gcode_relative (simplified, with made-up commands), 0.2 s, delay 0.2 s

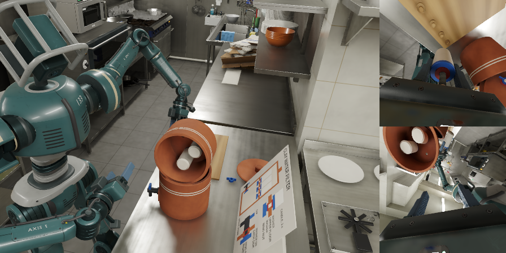R 358 -17 317, -32 95 0, -76 -26 -60, 72. L 231 478 152, 9 -50 -86, 83 -44 35, 49. Base. Camera 887 -552 919, -42 75 -51, 86 51 4

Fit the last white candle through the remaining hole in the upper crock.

T1 G91 G1 X-9.5 Y-8.7 Z-11.5 A8.5 B-20.6 C-1.2 S72.0
T2 G91 G1 X-4.7 Y-52.5 Z5.6 A-12.4 B6.4 C10.6 S39.3
